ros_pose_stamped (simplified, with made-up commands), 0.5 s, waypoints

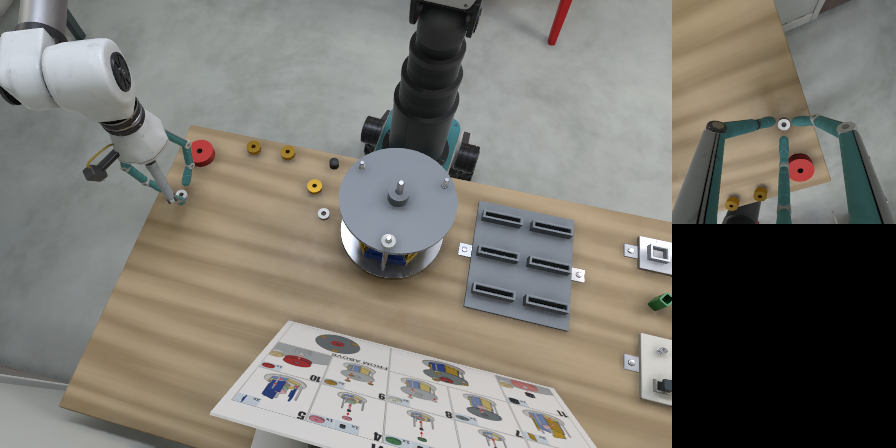R 525 -352 29, 0 0 -100, -70 -72 0, 29, tips 0 -22 199, 18 10 199, -18 10 200. Camera 782 75 738, -37 -17 -91, -35 94 -3
pose: {position: {x: 0.5247, y: -0.3520, z: 0.0291}, orientation: {x: -0.927, y: 0.376, z: 0.001, w: 0.002}}
gripper: {position: 0.0290}
thumb: {thumb_x: 0.0000, thumb_y: -0.0215, thumb_z: 0.1992}
index: {index_x: 0.0182, index_y: 0.0105, index_z: 0.1992}
middle: {middle_x: -0.0176, middle_y: 0.0101, middle_z: 0.1996}

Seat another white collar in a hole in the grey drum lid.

pose: {position: {x: 0.5245, y: -0.3515, z: 0.0086}, orientation: {x: -0.927, y: 0.375, z: 0.001, w: 0.002}}
gripper: {position: 0.0032}
thumb: {thumb_x: 0.0000, thumb_y: -0.0146, thumb_z: 0.1992}
index: {index_x: 0.0128, index_y: 0.0074, index_z: 0.1992}
middle: {middle_x: -0.0111, middle_y: 0.0062, middle_z: 0.1994}
